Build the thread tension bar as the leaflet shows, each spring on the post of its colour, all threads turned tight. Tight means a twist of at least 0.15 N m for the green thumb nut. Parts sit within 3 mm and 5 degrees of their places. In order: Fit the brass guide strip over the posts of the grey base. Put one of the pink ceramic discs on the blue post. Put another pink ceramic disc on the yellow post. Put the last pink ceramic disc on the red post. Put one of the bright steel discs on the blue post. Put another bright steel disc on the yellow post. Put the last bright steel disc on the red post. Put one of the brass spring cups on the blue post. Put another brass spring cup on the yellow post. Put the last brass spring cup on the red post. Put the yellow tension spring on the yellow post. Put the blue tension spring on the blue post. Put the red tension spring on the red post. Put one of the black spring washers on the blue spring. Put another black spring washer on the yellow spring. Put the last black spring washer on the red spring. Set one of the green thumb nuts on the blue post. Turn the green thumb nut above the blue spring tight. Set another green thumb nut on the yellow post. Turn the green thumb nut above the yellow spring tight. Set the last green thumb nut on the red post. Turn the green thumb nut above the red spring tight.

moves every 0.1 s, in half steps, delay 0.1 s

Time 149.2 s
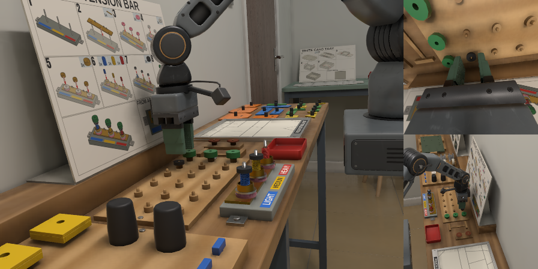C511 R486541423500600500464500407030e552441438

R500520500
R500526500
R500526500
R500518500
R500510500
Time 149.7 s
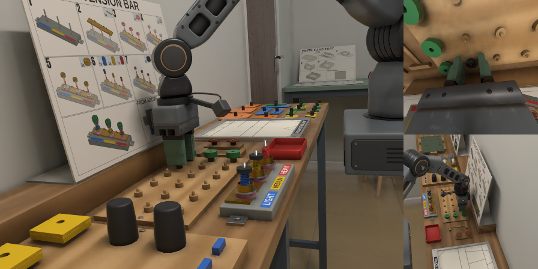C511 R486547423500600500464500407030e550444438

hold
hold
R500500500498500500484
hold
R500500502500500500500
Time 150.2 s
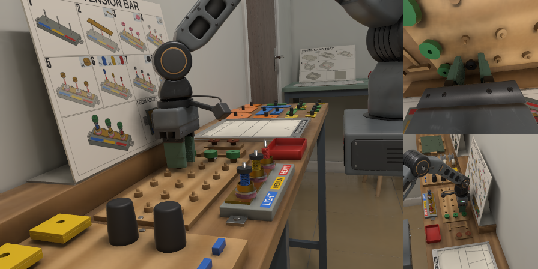C511 R486548423500600499464500407030e549444438

hold
hold
hold
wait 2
R500484500500500500490
R504466499
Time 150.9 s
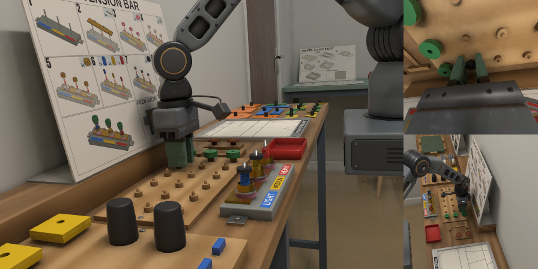C511 R486547424500600500464500407021e549444438

R522448490
R540440481
R560450471
R576468463
R585482459
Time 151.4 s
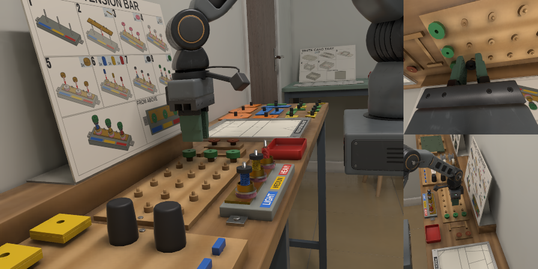C511 R496534418500600500464500407021e559435438

R587490459
R585496459
R581500460
R567500468
R549500477
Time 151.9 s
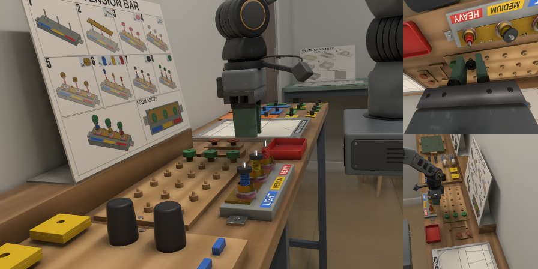C511 R520533407500600500464500407021e574426435

R529500485
R516500493
R507500497
hold
hold
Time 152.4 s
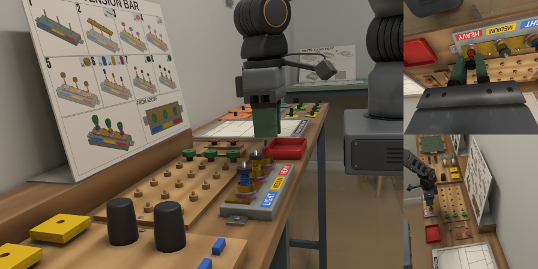C511 R526533405500600500464500407021e579424435

hold
R500508502
R500516500
R500520500
R500522500
R500518500
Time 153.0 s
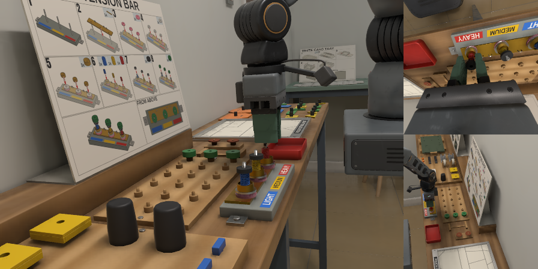C511 R526536405500600500464500407021e577425434

R500512500
hold
hold
R500506500500500500510
R500506500500500500509
hold
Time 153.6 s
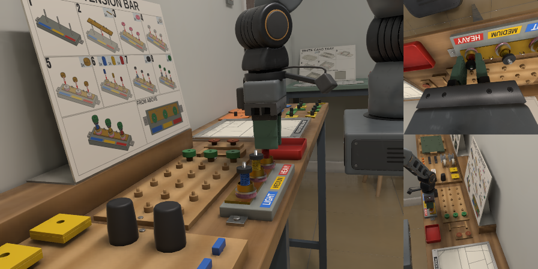C511 R526538405499600499464499407021e576426433

hold
hold
hold
hold
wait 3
R500484500
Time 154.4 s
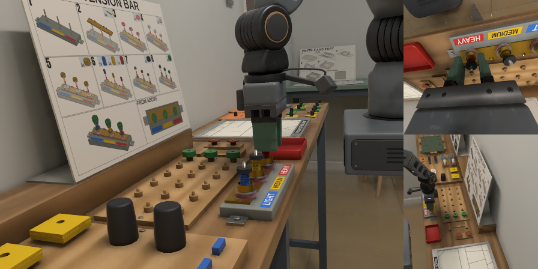C511 R526538405500600500464499407030e575426433

R498470502500500500506
R492468511500496500500
R485476524500492500500
R475498544500486500500
R464520560500482500500
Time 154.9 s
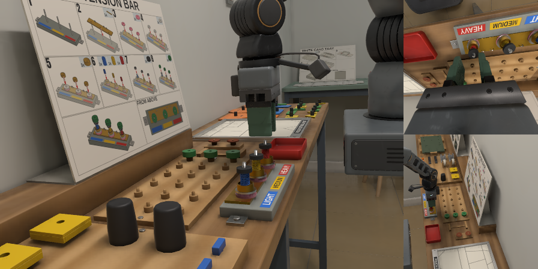C511 R523532408500600499468499405036e578424436

R459530566500480498500
R461532566500478500500
R467528555500482502500
R479520539502488500500
R486512522502492500500
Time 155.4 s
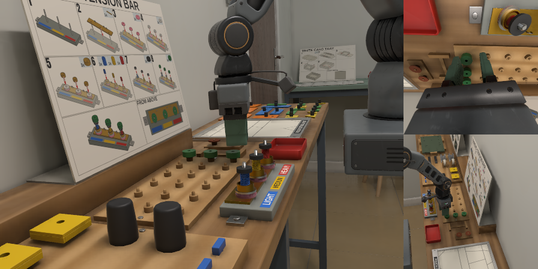C511 R513540425500600499486499401036e569428440

R492506513
hold
hold
hold
R500516500500498500500
R500532502
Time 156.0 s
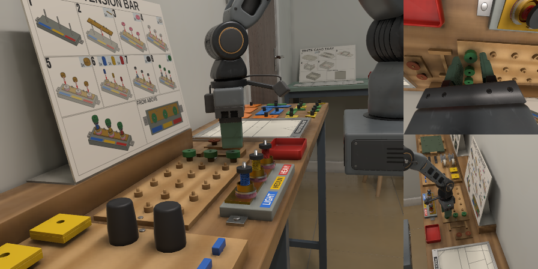C511 R512541427500600500488500401036e566429441

R500530502
R500518500
hold
R500502500
R500500500500500500484
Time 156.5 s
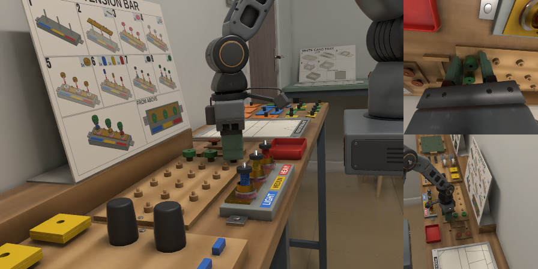C511 R512547427500600500489500401036e563431440

hold
R500500500
hold
hold
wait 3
R500482500500498500490
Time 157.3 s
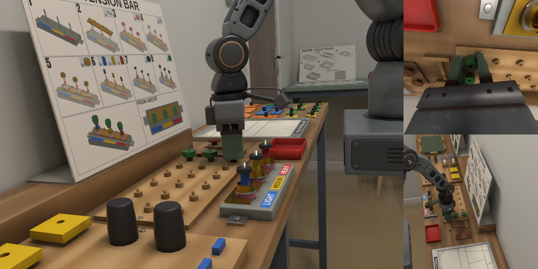C511 R512547427500600500489500401027e563431440

R499462496500492500500
R500452480500472500500
R500452465500448500500
R500460455500434500500
R499472451498428500500
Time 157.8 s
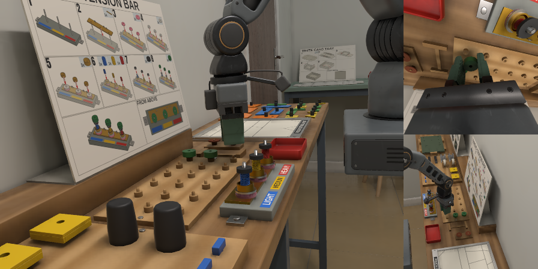C511 R512536422500600500518500402027e570427439

R499484449498426500500
R499488449500424500500
R499492449500424500500
R499494449498426500500
R501496451498426500500
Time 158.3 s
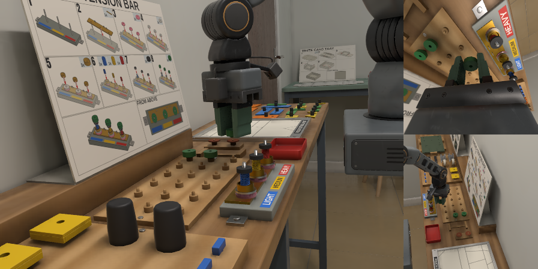C511 R512532408500600500578500438027e571428434

R499496449500424500500
R499498449500424500500
R499500451500426500500
R501500451498426500500
R501500449498424500500
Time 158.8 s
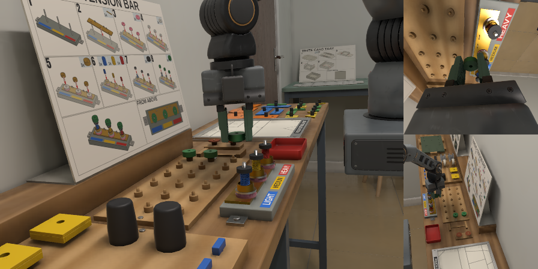C511 R512532395500600500600500498027e570430429

R501500449500426500500
R499500449500424500500
R499500451498426500500
R499500453498428500500
R500500455500434500500
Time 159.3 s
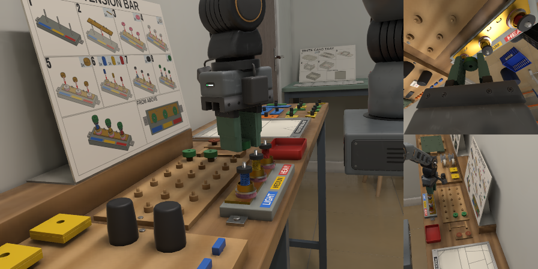C511 R512532381500600500576500565027e568434422

R500500465500448500500
R500500478500464500500
R500500488498482500500
R501498494498492500500
hold
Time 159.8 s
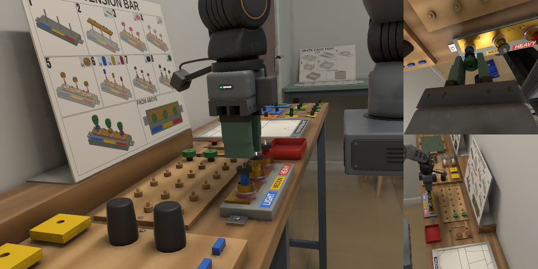C511 R512532372500600500541500591027e567436418

hold
hold
R498508502
R498516502
R500518500
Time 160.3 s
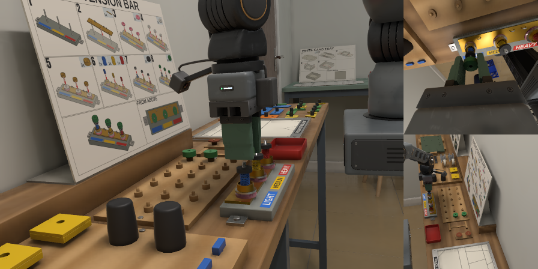C511 R512533372500600500540500592027e567437418

R502512500
R500506500
hold
hold
R500502500502544500504
R500502500502590500500
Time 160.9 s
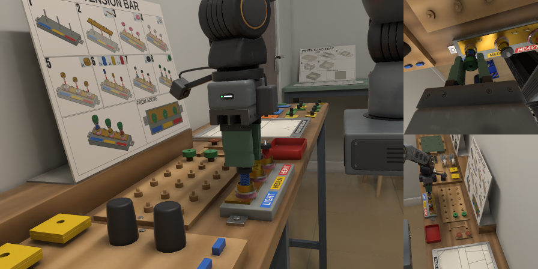C511 R512535372500600500540500592027e566438417

R500502500500606500500
R500502500500606500500
R500502500500606500500
R500502500500608500500
R500502500502606500500
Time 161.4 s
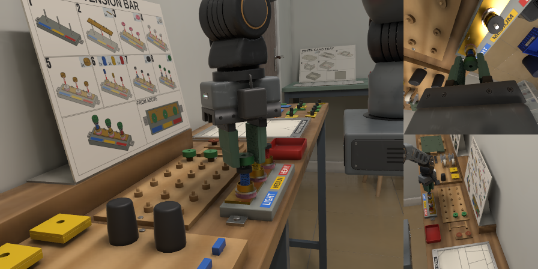C511 R512535372500600500598500522027e566437417

R500502500502604500500
R500502500500604500500
R500502500500606500500
R500502500500606500500
R500502500500608500500
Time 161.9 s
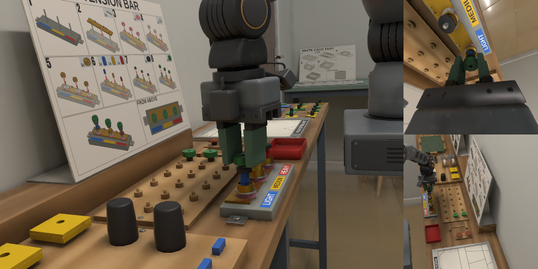C511 R512535372500600500571500430027e566438417

R500502500502606500500
R500502500502606500500
R500502500502606500500
R500502500500606500500
R500502500500606500500
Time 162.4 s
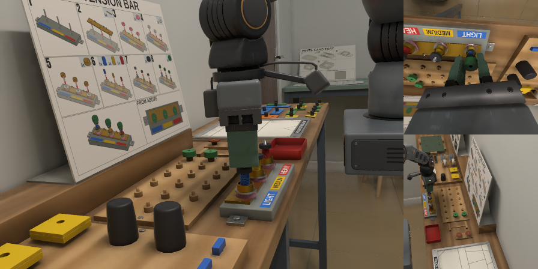C511 R512535372500600500478500403027e566438417

R500502500502608500500
R500502502502606500500
R500502502500606500500
R500502502500606500500
R500502502502606500500
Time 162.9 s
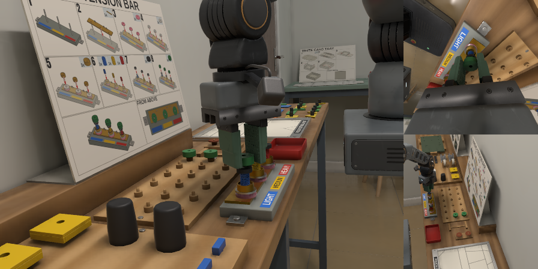C511 R512535372500600500406500467027e566437417

R500502502502604500500
R500502502502598500510
R500502502500562500500
R500502502500522500500
hold
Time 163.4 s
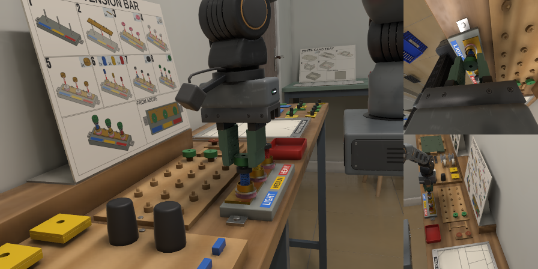C511 R512535372500600500414500551030e566438417

R500500500
hold
R500500500500492500500
R500500500500456500500
R500500500500418500500
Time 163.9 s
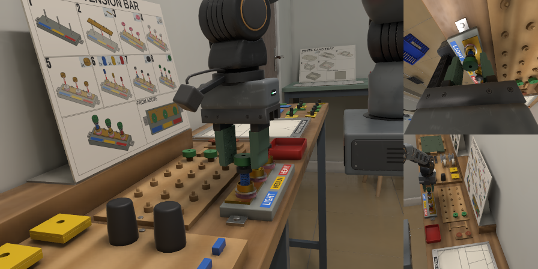C511 R512535372500600500413500550037e566438417

R500498500500402500500
R500498500500398500500
R500500500498398500500
R500500500498398500500
R500500500500398500500
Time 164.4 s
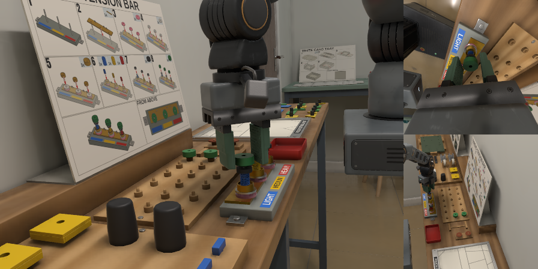C511 R512535372500600500407500464037e566438417

R500500500500400500500
R500500500500398498500
R500500500500398498500
R500500500498398500500
R502500500498396500500
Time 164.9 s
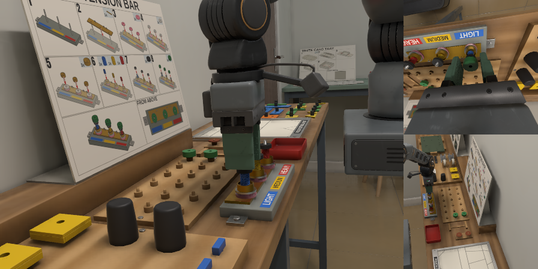C511 R512535372500600500478500402037e566438417

R500498502500398500500
R500500500500398500500
R500500500500396500500
R500500500500398500500
R500500500500400500500
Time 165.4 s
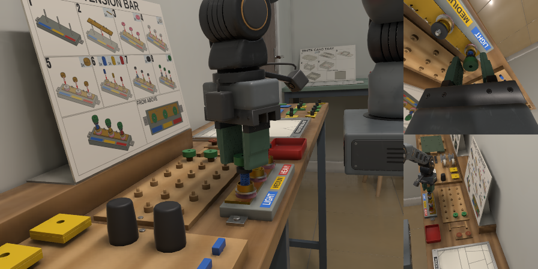C511 R512535372500600500570500429037e566438417

R500500500500398498500
R502500500500398498500
R500500500498400500500
R500498500498398500500
R500498502500398500500
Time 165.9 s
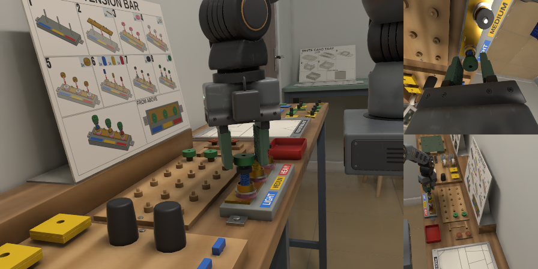C511 R512535372500600500598500518037e566438417

R500500500500398500500
R500500500498398500500
R500500500498400500500
R500500500500398500500
R500500500500398500500
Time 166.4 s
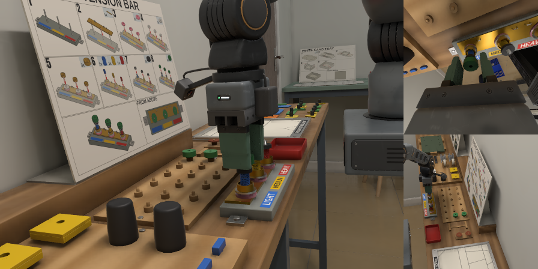C511 R512535372500600500540500592037e566438417

R500500500500404500500
R500500502500442500500
hold
R500498500500498500500
R500498500500500500494
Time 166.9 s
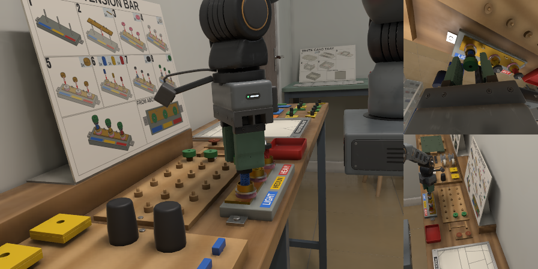C511 R512535372500600500476500597037e566438417

hold
hold
hold
hold
R500500500500500500494
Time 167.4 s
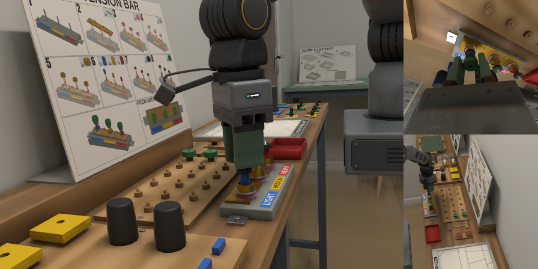C511 R512535372500600500476500597031e566438417

hold
R500500500500500500494
hold
R500500500500500500494
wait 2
R500500500500544500500
R500500500500588500500
R500500500500600500500
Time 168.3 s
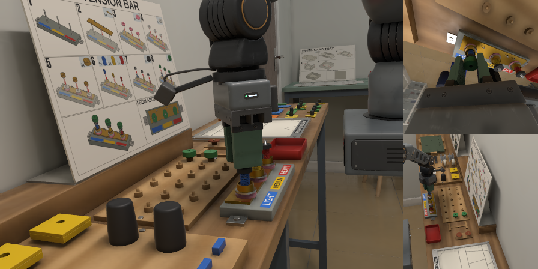C511 R512535372500600500490500599027e566438417

R500500500500602500500
R500500500500600500500
R500500500502602500500
R500500500502602500500
R500500500500604500500
